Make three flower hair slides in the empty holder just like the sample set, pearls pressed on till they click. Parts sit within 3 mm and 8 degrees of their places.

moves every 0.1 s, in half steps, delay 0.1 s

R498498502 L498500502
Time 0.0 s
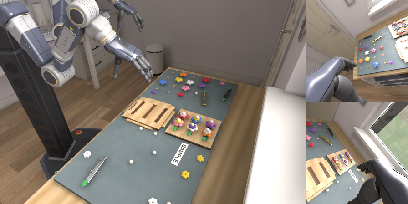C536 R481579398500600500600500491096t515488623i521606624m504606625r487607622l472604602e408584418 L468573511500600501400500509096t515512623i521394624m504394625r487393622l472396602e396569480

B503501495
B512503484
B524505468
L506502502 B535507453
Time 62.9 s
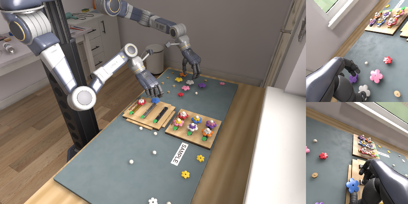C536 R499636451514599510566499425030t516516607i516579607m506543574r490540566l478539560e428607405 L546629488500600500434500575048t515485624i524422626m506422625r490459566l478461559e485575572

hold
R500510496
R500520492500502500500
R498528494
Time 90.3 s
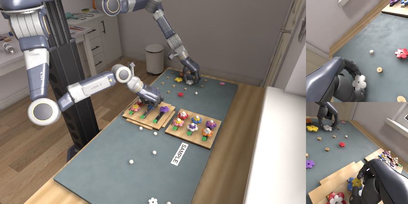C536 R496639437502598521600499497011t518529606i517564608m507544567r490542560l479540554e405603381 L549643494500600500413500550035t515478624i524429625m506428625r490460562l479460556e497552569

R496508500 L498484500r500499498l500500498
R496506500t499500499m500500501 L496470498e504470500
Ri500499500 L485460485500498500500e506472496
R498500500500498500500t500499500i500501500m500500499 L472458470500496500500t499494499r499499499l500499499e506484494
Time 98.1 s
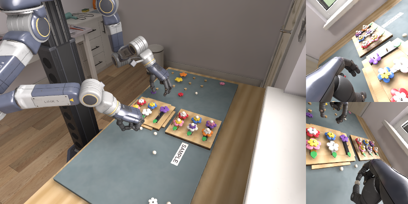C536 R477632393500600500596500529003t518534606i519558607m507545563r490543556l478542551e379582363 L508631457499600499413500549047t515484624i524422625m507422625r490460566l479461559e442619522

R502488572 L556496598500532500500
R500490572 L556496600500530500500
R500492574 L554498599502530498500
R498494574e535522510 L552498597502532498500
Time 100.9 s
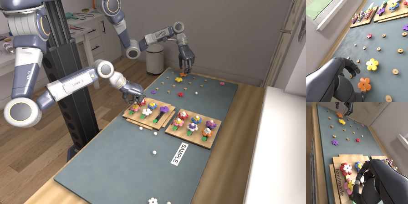C536 R476636432500600500596500529002t518534606i519558608m507545563r490543556l478542551e394597373 L542638516499600500461500592047t515484624i524422625m507422625r490460566l479461559e464612540

R498512500 L496528500i500510500
R500508500 L498518500t500495500i500505500m500505500
R498506500 L498508500t500496500i500505500m500505500
R498504500 L498502500t500501500i499500500m500502500
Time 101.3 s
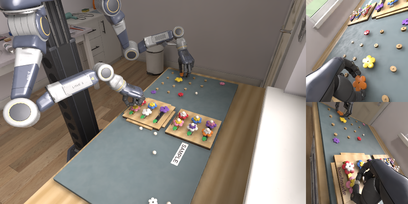C536 R477638432500600500596500529002t518534606i519558608m507545563r490543556l478542551e393597373 L542643516499600500461500592037t515480624i524429625m507427626r490460566l479461559e462613539

R498502500 Lt500496499i499502499m500502499r500500499
Lt500491498i499504499m500503498r500500497l500500497
Lm500503499l501500497
Lt500493499i500503500r500500497
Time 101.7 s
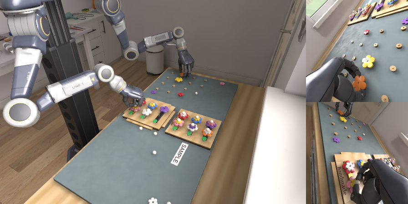C536 R476639432500600500596500529002t518534606i519558608m507545563r490543556l478542551e393597373 L542643516499600500461500592035t515479624i523430625m506428625r490460564l479461558e462613539

Rt500503498i500497498 Lt500496500r500500497l501499497
R498500500t500501500i500499500 Lr500500497
R498502500500498500500t500499500i500501500 L498496500r500500497
Rt500498500i500502500 L498482500t501495499r500499498l500499499
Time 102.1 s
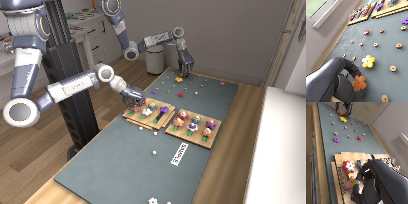C536 R476639432500600500596500529003t518534606i519559609m507545563r490543556l478542551e393597373 L541643516499600500461500592035t515480624i524431625m506428625r490460561l479460555e462613539

R498494500500500500500t500496500i500503499 L496468496500498498500
R498480498500502500500t500495500i500505500m500500501 L489460477500494498500
R501470488500506500500i499505500m500499505r500498503l500499501 L481460457500488500500r499499499l500500499
R505476458502514500500t500499500m500500506r500498506l501498505 L474462436500482500500
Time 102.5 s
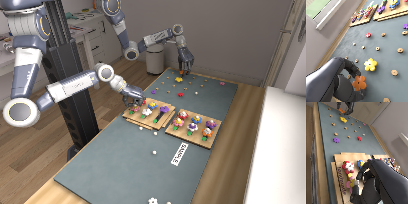C536 R476636432500600500596500528010t518529606i519563608m507545563r490543556l478542551e393596372 L540636513500600500458500591035t515479624i524431625m506428625r490459559l479459554e461614537

R510486430504522500500t499497500i498505499m500500506r500499505l500498504 L469468422500478500500
R514492409504528500500t499495500i499506499m500500506r500500503l501498506 L465472416500476500500
R516496401504532500500t499495500m500499505r500500502 L465476414500474500500t500493499r500499499
R516496397504534498500r500500502l501500504e470488492 L465480414500474500500t500492499l500499499
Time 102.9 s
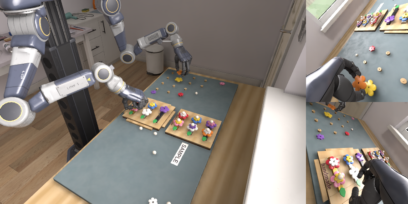C536 R479634416500600503599500511017t517525606i517569607m507544571r490541562l478539556e386594371 L534630496500600500443500582035t515479624i524431625m506428625r490459559l478459553e456617530

R516498399504534498500r500500502l500500502 L465484416500476500500m500503499r500499498
R516498399504534498500r500500502 L463486414498476500500t500491499i500504499m500505499r500499498l500499499
R516498399504534498500r500500502 L463486414498474500500l500500499e500500492
R516498399504532498500r500500502 L465486414500474500500
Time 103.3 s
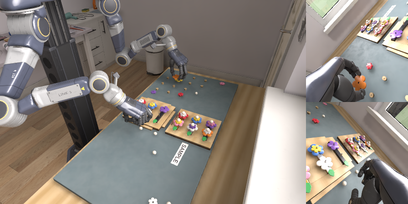C536 R484633393502600506599499485019t517523606i517571607m507543574r490541564l478539559e382593370 L526626476500600500429500570034t515479624i524431625m506428625r490457557l478458552e453618527

R516500399504532498500 L465488414500474500500
R516500399504534498500 L465490414498476500500
R516500399502534498500e513492491 L465490414498476500500
R516502399502534498500e517488489 L465490414498474500500
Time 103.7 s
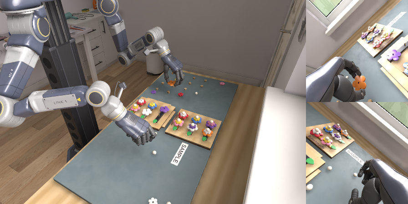C536 R488633371505599510592500461019t517523606i517571607m507543574r490541566l478539559e383592369 L519624457500600500417500555034t515479624i524431625m506429625r490457556l478459551e462616524

R516502401502534496500e521490489 L465492414498474500500
R516502401502534496500 L465494414498474500500
R516502401502532496500 L463494414498474502500
R516504401502532496500 L463494416498474502500
